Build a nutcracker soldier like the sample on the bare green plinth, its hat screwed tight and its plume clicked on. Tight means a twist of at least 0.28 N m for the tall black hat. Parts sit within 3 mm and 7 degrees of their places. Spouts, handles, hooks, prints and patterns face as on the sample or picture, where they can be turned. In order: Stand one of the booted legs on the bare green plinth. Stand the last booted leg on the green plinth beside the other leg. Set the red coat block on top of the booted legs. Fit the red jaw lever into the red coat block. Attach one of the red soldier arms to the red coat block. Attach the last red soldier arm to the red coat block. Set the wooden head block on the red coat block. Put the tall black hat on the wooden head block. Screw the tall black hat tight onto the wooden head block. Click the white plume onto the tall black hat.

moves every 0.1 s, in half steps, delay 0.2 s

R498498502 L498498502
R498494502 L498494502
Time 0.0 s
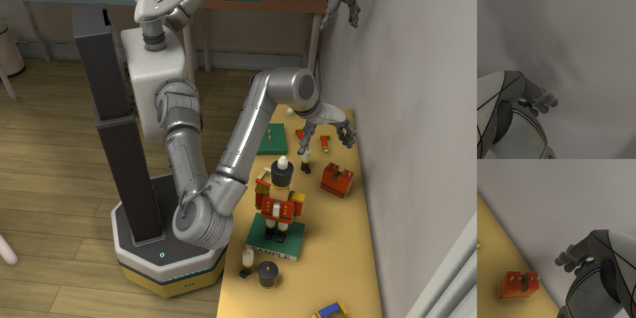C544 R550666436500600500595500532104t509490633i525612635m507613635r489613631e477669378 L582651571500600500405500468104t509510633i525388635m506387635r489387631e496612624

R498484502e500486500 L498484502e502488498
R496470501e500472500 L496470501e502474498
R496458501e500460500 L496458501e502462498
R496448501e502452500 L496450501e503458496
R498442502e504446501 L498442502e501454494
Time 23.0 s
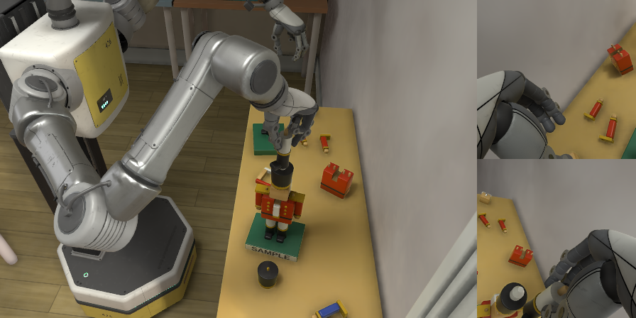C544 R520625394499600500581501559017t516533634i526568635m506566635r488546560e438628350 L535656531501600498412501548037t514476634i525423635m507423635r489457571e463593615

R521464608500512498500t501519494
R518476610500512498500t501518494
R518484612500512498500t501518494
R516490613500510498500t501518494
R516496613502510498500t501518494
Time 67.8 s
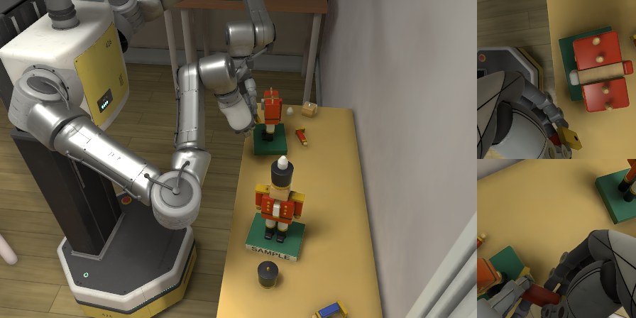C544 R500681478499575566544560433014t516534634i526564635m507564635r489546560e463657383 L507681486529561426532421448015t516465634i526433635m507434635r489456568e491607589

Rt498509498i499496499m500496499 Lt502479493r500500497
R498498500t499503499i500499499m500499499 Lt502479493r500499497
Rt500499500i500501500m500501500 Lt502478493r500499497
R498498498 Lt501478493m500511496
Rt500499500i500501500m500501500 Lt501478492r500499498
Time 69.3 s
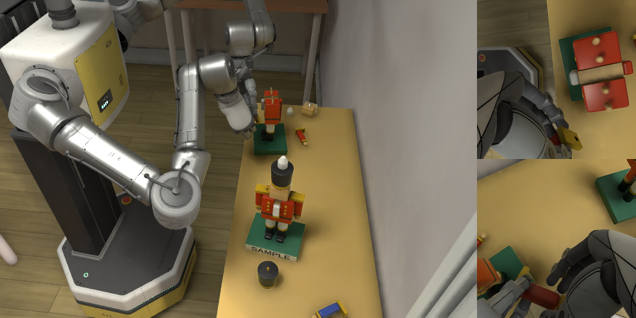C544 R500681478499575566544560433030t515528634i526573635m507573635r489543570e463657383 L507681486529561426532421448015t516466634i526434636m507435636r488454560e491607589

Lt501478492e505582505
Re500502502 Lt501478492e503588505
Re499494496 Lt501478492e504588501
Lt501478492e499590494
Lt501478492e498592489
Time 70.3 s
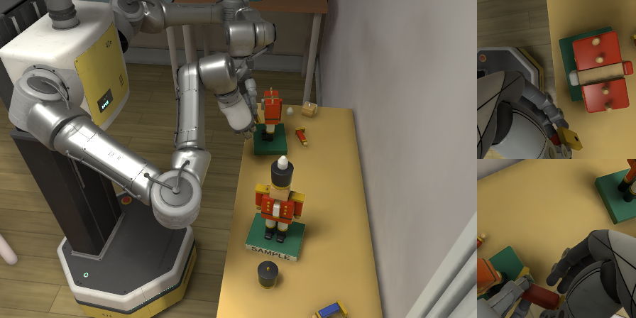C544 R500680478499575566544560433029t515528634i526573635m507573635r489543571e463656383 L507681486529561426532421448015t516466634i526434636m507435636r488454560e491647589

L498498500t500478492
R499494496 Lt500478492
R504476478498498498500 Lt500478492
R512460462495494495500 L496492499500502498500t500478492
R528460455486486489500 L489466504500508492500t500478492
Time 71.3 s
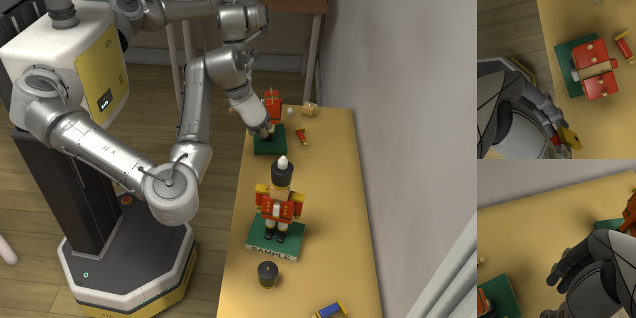C544 R510673467499584554561543434029t515528634i526574635m507573635r489543571e463647378 L504667489526557422515418445015t516466634i526434636m507435636r488454560e491640591

R527502467477472485500 L477392522500528471500t500478492
R520506463476472487500 L481396525498528471500t500479492
R512508460476472487500 L482400527498526469500t500479492
R509510457476472489500 L485406532496524469500t500478492
R503512456475470491500 L489410536496524469500t500478492
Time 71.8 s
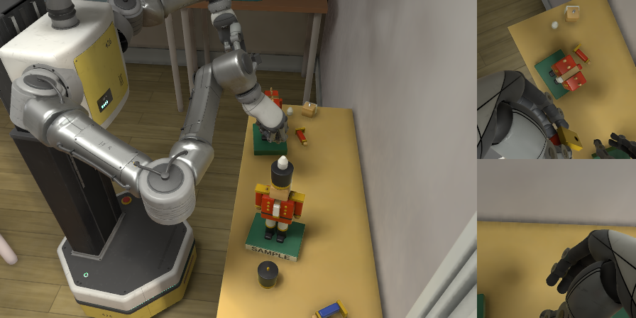C544 R518674457499594533581520446029t515528634i526574635m507573635r489543571e462641375 L498638495520550416479418446015t516466634i526434636m507435636r488454560e488624598

R499514455475470491500 L493418544496524469500t500478492
R495514456477470493500 L500430551495524466500t500478492
R493514456478472496500 L508444561495522466500t500478492
R491514462482478498500 L520470571494520468500t499478492
R492510470486482499500 L527494577494518470500t499478492
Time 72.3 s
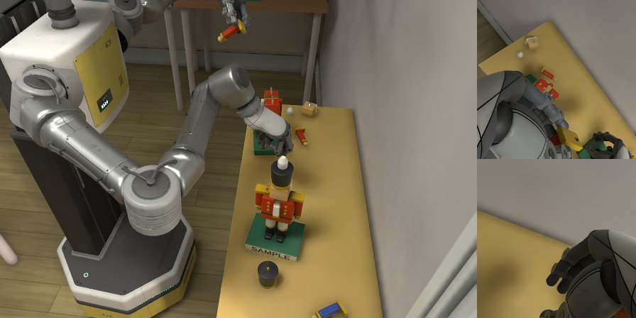C544 R519678445500599511594504467029t515528634i526574635m507573635r489543571e457638367 L497617506515542410445428457015t516466634i526434636m507435636r488454560e475616612

R492508478490486498500e487490485 L535518570494518470500t499478492e414576562
R495504485492490498500e492494490 L535536558494518468500t499478492e441608537
R498504489e495500495 L538558542492518468500t499478492
Re500498500 L539574530493516466500t499478492
L535588519491514463500t499478492
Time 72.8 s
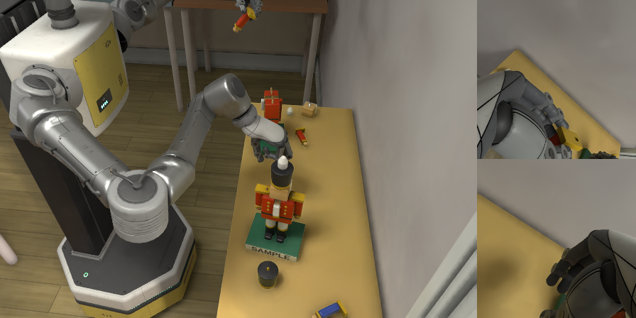C544 R518681438500600500598500481029t515528634i526574635m507573635r489543571e452636362 L505619524509534406421446473015t516466634i526434636m507435636r488454560e452631630

L531598506491514463500t499478492
L531604496491514463500t499478492
L531610488491514463500t499478492
L532612484491512465500t499478492
L530608484492510468500t499478492
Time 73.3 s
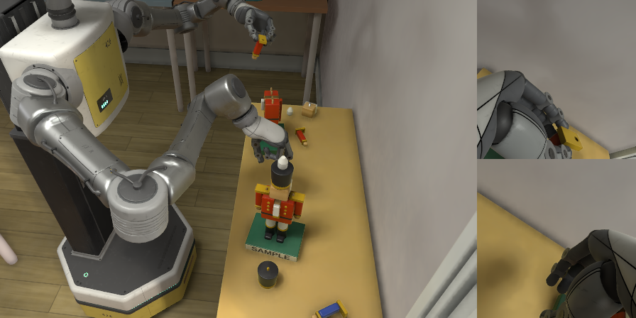C544 R518681438500600500598500480029t515528634i526574635m507573635r489543571e452636362 L515643527505524403404473489015t516466634i526434636m507435636r488454560e440670627

L524596482494508470500t499478492
L519582479495506476500t499478492
L511558478495504485500t499478492
L504536478498502491500t499478492
L499518485t499478492
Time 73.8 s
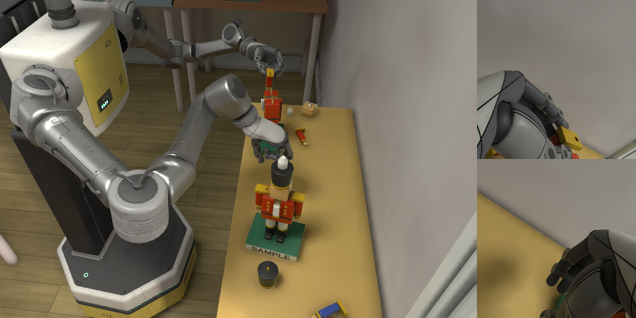C544 R518681438500600500598500480029t515528634i526574635m507573635r489543571e452636362 L522669522502516401400498498015t516466634i526434636m507435636r488454560e429700610

L497504493t499478492
Lt499478492
Lt499478492
Lt498478492
L499500496500498500500t500471488i497516494m499514493
L498506489500494500500t500469487i497517494m499515493
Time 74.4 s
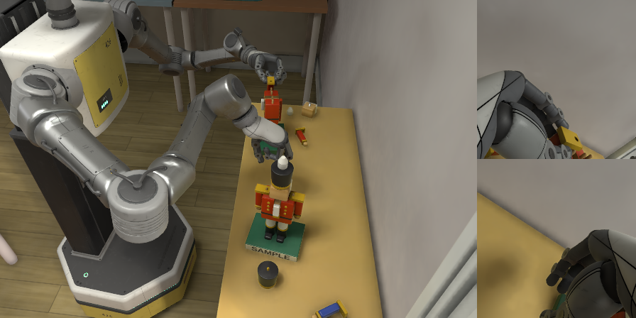C544 R518681438500600500598500480029t515528634i526574635m507573635r489543571e452636362 L522672520502515401400500498015t516466634i526434636m507435636r488454560e427704605

L496510489502494502500t500468486i497518493m499516492
L495514493t500468486
L496514497t500468486
L498514498t500468486
L498508498t500468486
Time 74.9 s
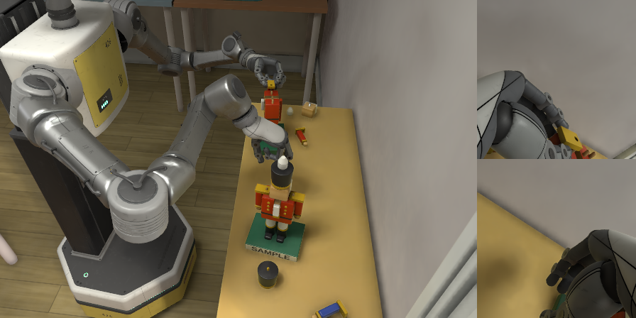C544 R518681438500600500598500480029t515528634i526574635m507573635r489543571e452636362 L522675518504516401400499495014t516465634i526434636m507435635r488454560e426705605

Lt500468487
Lt500468487
Lt500468487
Lt500468486
L498506498t501462482i496522491m499519490
L498512498t502461481m499520490
L499518496t502460481
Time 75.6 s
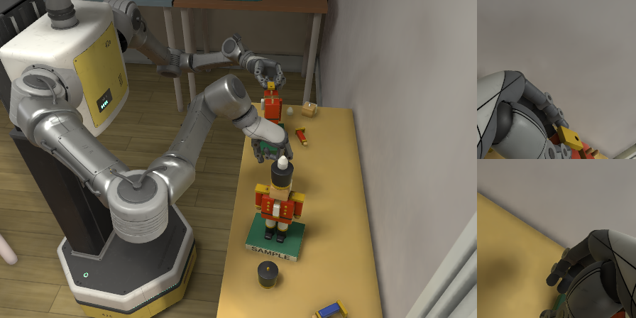C544 R518681438500600500598500480029t515528634i526574635m507573635r489543571e452636362 L522676518505516401400499495014t516465634i526434636m507435635r488454560e426706604

L497522495t502460480
L497518495t502460480
L497512495t502460480
Lt502460481
Lt502460481
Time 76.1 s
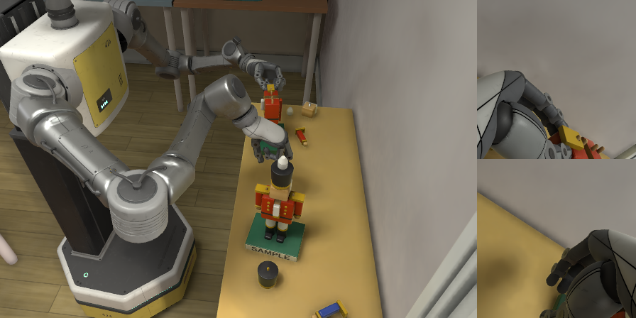C544 R517681438500600500598500480029t515528634i526574635m507573635r489543571e452636362 L522679518505516401400500495014t516465633i525435635m511435635r488454560e424707602

Lt501462483i497520492
L498506498t500481493i499510496m497510496
L498500500500500500500t500500499i500499500m500501500
L498496500t500501500m500499500
hold
Lt500499500i499499500m500499500
Lt500500499i500498500m501499500
Lt499504500i500495500m501494500r500501501
Lt499507500i500493500m500492499r500502505
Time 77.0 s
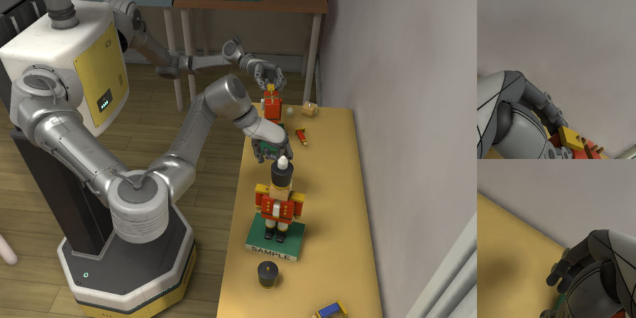C544 R518681438500600500598500480029t515528634i526574635m507573635r489543571e452636362 L523679518505515401400499495019t516468634i525433636m511432636r488454560e424707603

Lm498494500r501501506
Lt500502501m498497500r501501506
Lm498500500r500501506
L500480498502500500500t500499500m497500500r500501505
L503454496504500501500
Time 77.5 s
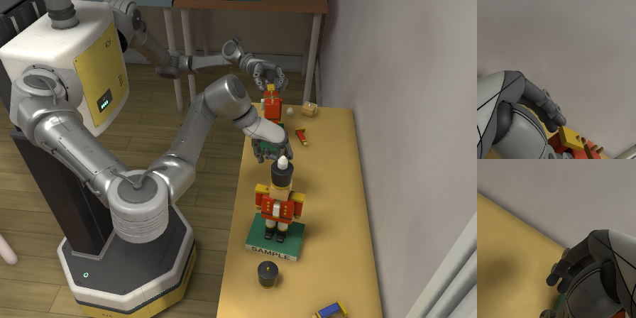C544 R518681438500600500598500480029t515528634i526574635m507573635r489543571e452636362 L522679518505515401400499495033t515474634i525425636m510425636r489456567e424707603

L512436490514502503500e567450532
L527432479527502506500e601424537
L540442473537500510500t500502500i501498500m500498500
L542454474539500510500
L538470475539500510500
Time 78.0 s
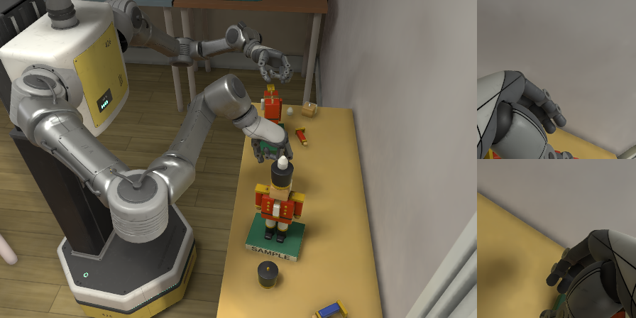C544 R518681438500600500598500480029t515528634i526574635m507573635r489543571e452636362 L527667515503529404400497496032t515473634i525425636m507425636r489456571e437697609

L533484478539500510500t500501500i500499500
L529498479539500508500
L527508479539500508500
L524518480539498508500
L522524482539498508500
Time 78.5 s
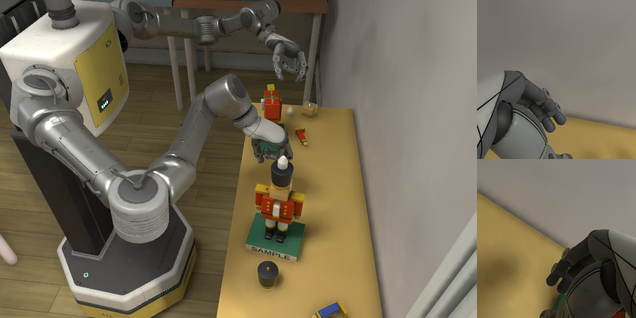C544 R518681438500600500598500480029t515528634i526574635m507573635r489543571e452636362 L537664510499560420401489493036t514475634i526423636m507423636r489456571e463675610

L520530482539500508500e560462457
L520534482539500508500e557468450
L520538482539498508500e554470448
L518542481539498508500e550474445
L516546481539498508500
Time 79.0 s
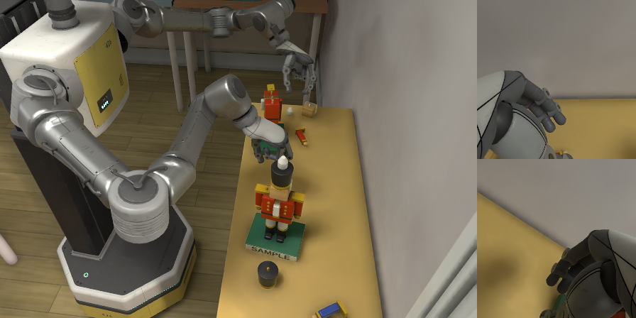C544 R518681438500600500598500480029t515528634i526574635m507573635r489543571e452636362 L543673506494584445402485488036t514475634i526423636m507423636r489456571e478663601

L516548481540498506500
L516548483540498506500
L516548483540498506500
L516550483540498506500
L516552483540498506500
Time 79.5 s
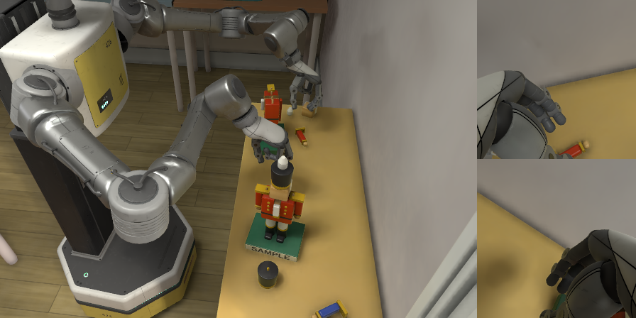C544 R518681438500600500598500480029t515528634i526574635m507573635r489543571e452636362 L547686503489596474403483481036t514475634i526423636m507423636r489456571e490657587

L516554483540498506500
L516552483538498506500e528484424
L513548486534498503500e524476433
L508542489528500502500e520472441
L505534495520500502500e513480456
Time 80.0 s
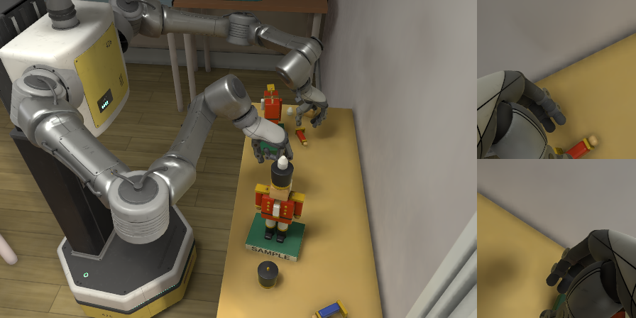C544 R518681437500600500598500480029t515528634i526574635m507573635r489543571e452636362 L552702500482598512405485473036t514475634i526423636m507423636r489456571e498653568

L502528500510500500500e508490471
L498518502504500499500
hold
hold
L498502502i500501500m500501500
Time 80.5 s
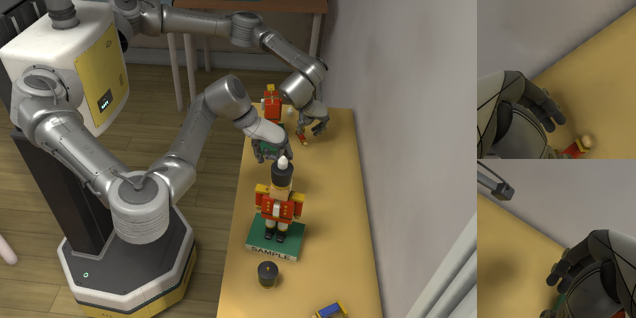C544 R518681437500600501598500480029t515528634i526574635m507573635r489543571e452636362 L554709500481595525405488471036t514475634i526423636m507423636r489456571e501648559

L495516505500498500500t501497500i500505500m500504500
L490532510500496500500i500502500m500502500
L489538512t501491499i499505499m500504499r500500498
L490536510t500499501i500503500m500503500r500500501
L493526507t500498501i500505500m500505500r500500501
